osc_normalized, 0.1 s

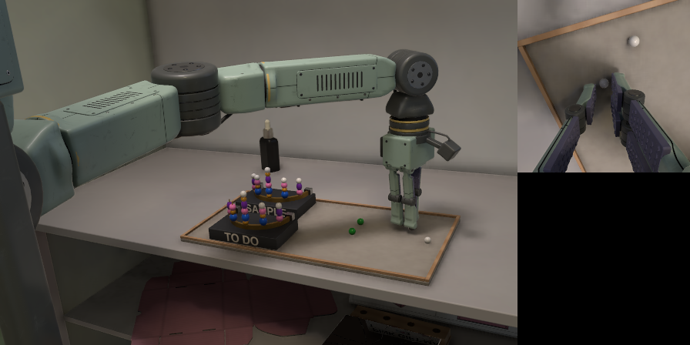R 780 -376 36, 0 0 -100, -89 46 0, 17. Base. Camera -147 -409 431, 90 29 -32, 28 -96 -8

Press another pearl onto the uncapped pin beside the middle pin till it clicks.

[0.000, 0.000, -0.019, 0.000, 0.000, 0.000, 0.72, 0.000, 0.000, 0.000]
